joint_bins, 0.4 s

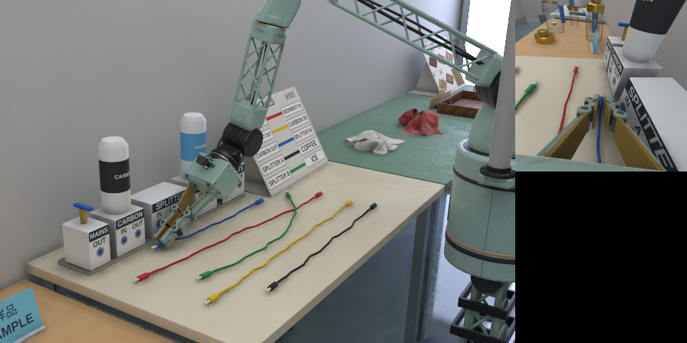R joints -37 59 109 -49 -43 12, 670 694 34, 17 77 -62, 98 -21 1, 12. Torso joints 165. Camera -370 1886 748, 51 -80 -32, -84 -55 2

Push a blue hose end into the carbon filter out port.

113 112 145 191 136 115 0 128
